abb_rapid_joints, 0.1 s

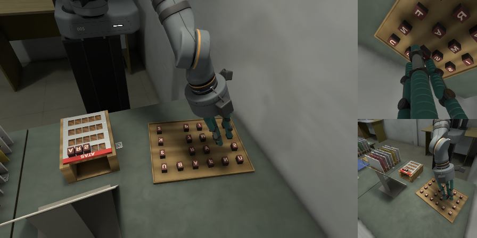R joints -9 -13 57 79 23 39 3, 661 312 77, 11 38 -92, -25 -88 -39, 26. Torso joints 764. Camera 1000 28 562, -65 27 -71, 34 94 5
MoveAbsJ [-9.4,-13.4,56.6,78.7,22.9,39.5,2.7], vmax, fine, tool0;
g_MoveTo 26.5;
Set_torso [763.9];

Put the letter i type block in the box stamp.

MoveAbsJ [-4.8,-14.1,50.5,84.2,22.1,43.6,-4.2], vmax, fine, tool0;
g_MoveTo 22.0;
